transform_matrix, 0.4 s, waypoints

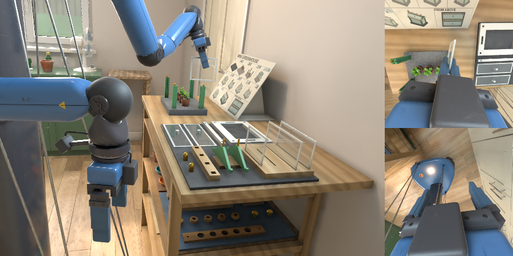R 225 -235 45, 0 0 -100, 0 -100 0, 94. L 377 652 227, 35 3 -94, 10 -99 1, 6. Base. Camera 374 -694 393, -2 94 -33, 100 5 8
right matrix: 1.000 0.000 0.000 0.225 0.000 -1.000 0.000 -0.235 0.000 0.000 -1.000 0.045; gripper: 0.094
left matrix: 0.932 0.101 0.347 0.377 0.096 -0.995 0.029 0.652 0.348 0.006 -0.937 0.227; gripper: 0.006
base: 0.000 0.000 0.000

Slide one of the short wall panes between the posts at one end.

right matrix: 1.000 0.000 0.001 0.225 0.000 -1.000 -0.001 -0.235 0.001 0.001 -1.000 0.045
left matrix: 0.909 0.252 0.333 0.292 0.236 -0.968 0.088 0.772 0.345 -0.001 -0.939 0.249; gripper: 0.001
